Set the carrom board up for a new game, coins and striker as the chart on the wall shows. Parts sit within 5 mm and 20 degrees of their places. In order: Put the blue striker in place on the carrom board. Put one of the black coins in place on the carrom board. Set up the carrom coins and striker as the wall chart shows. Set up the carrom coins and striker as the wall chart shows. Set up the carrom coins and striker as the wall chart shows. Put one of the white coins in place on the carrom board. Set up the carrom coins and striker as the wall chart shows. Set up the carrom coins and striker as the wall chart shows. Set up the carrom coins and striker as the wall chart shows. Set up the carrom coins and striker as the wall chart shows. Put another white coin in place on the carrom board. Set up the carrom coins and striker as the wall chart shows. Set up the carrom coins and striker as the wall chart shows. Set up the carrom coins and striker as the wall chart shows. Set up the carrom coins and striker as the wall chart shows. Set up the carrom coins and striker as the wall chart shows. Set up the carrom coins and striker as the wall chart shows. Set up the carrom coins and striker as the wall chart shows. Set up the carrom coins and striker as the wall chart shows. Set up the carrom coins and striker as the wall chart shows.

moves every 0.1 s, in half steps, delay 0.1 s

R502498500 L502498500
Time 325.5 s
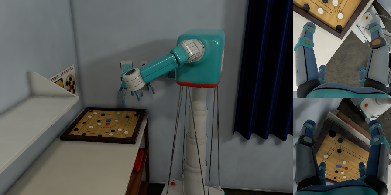C521 R496668716500600500468500405126t500427623i572500623m500572623r428500623e566631719 L470646628500600500534500594126t500573623i573500623m500427623r427500623e485593558

Rt500506503i497500501m500497501r503500501
Rt500526508i483500506m500483506r517500506
Rt500554507i465500509m500465509r535500509
Rt500573494i455500506m500455506r545500506
Rt500569480i460500502m500460502r540500502
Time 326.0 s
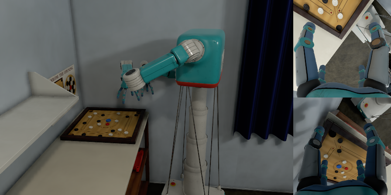C521 R496668717500600500468500405091t500454632i558500629m500558629r442500629e566631719 L471646628500600500534500594126t500573623i573500623m500427623r427500623e485593558

Ri474500499m500474499r526500499
Ri493500500m500493500r507500500
Ri497500499m500497499r503500499
Rt500499500i495500493m500490492r505500493
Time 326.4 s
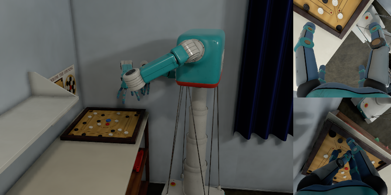C521 R496668717500600500468500405000t500518615i522500631m500525632r478500631e566631719 L471646628500600500534500594126t500573623i573500623m500427623r427500623e485593558

Rt500490506i493500478m500490477r507500478
Rt500485507i499500465m500493464r501500465
Rt500483509i505500470m500499466r495500470
Rt500484508i508500481r492500481
